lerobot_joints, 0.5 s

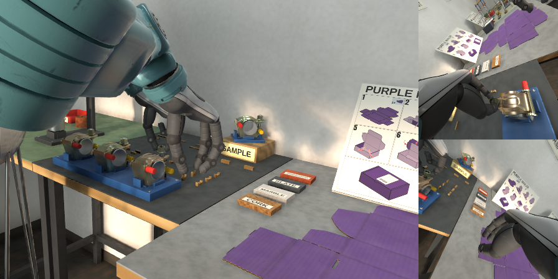R joints 40 53 -66 130 21 -74 63, 396 -179 147, 1 0 -100, 98 18 1, 16, tips 15 31 124, 21 62 125, 4 63 125. L joints 57 40 -87 111 26 -58 55, 432 95 101, 1 1 -100, -88 48 0, 4, tips 16 -33 124, 16 -59 125, 6 -44 71. Torso joints 400. Base. Camera 181 -684 335, 42 87 -25, 91 -42 6
{"right_j1.pos": 40.3, "right_j2.pos": 53.0, "right_j3.pos": -65.7, "right_j4.pos": 129.7, "right_j5.pos": 21.4, "right_j6.pos": -73.8, "right_j7.pos": 62.6, "right_grip.pos": 17, "right_thumb_x.pos": 14.8, "right_thumb_y.pos": 31.2, "right_thumb_z.pos": 124.3, "right_index_x.pos": 21.5, "right_index_y.pos": 62.3, "right_index_z.pos": 125.5, "right_middle_x.pos": 4.4, "right_middle_y.pos": 62.9, "right_middle_z.pos": 124.9, "left_j1.pos": 57.0, "left_j2.pos": 39.6, "left_j3.pos": -86.5, "left_j4.pos": 111.1, "left_j5.pos": 26.0, "left_j6.pos": -57.7, "left_j7.pos": 55.1, "left_grip.pos": 4, "left_thumb_x.pos": 15.8, "left_thumb_y.pos": -32.8, "left_thumb_z.pos": 123.8, "left_index_x.pos": 16.2, "left_index_y.pos": -59.3, "left_index_z.pos": 125.4, "left_middle_x.pos": 6.4, "left_middle_y.pos": -43.5, "left_middle_z.pos": 70.9, "t1.pos": 400.2, "forward.pos": 0.0, "left.pos": 0.0, "turn_left.pos": 0.0}

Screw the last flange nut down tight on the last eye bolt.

{"right_j1.pos": 40.3, "right_j2.pos": 52.9, "right_j3.pos": -65.7, "right_j4.pos": 129.6, "right_j5.pos": 21.3, "right_j6.pos": -73.8, "right_j7.pos": 62.6, "right_grip.pos": 17, "right_thumb_x.pos": 14.8, "right_thumb_y.pos": 31.2, "right_thumb_z.pos": 124.3, "right_index_x.pos": 21.4, "right_index_y.pos": 62.6, "right_index_z.pos": 125.5, "right_middle_x.pos": 4.4, "right_middle_y.pos": 62.8, "right_middle_z.pos": 125.0, "left_j1.pos": 75.6, "left_j2.pos": 39.5, "left_j3.pos": -104.8, "left_j4.pos": 96.8, "left_j5.pos": 83.6, "left_j6.pos": -30.4, "left_j7.pos": -18.7, "left_grip.pos": 0, "left_thumb_x.pos": 16.6, "left_thumb_y.pos": -47.5, "left_thumb_z.pos": 118.5, "left_index_x.pos": 18.6, "left_index_y.pos": -44.0, "left_index_z.pos": 119.6, "left_middle_x.pos": 6.5, "left_middle_y.pos": -43.6, "left_middle_z.pos": 65.5, "t1.pos": 401.0, "forward.pos": 0.0, "left.pos": 0.0, "turn_left.pos": 0.0}
